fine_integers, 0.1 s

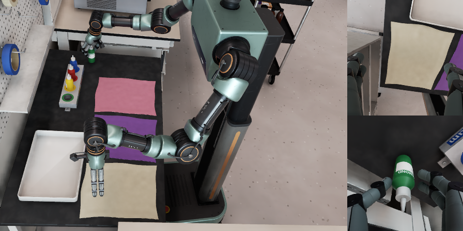R 529 -538 73, 16 -21 -97, 79 61 0, 42, tips 0 -30 145, 12 29 146, -12 29 147. L 518 334 210, 0 0 -100, 0 -100 0, 126, tips 0 75 145, 12 -74 147, -12 -74 147. Base. Camera 515 1025 1288, -22 -65 -73, -98 17 14
52855,-53787,7331,12814,26012,-1711,4182,0,-3004,14505,1151,2876,14645,-1152,2899,14661,51836,33417,20951,31416,0,-35,12610,0,7515,14544,1152,-7409,14653,-1151,-7409,14653,0,0,0

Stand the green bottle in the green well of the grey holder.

52862,-53790,7333,12814,26011,-1704,3333,0,-2675,14505,1152,2376,14645,-1152,2482,14661,51856,33402,20946,31411,-1,-18,12610,0,7516,14543,1151,-7410,14652,-1151,-7410,14652,-1,0,0
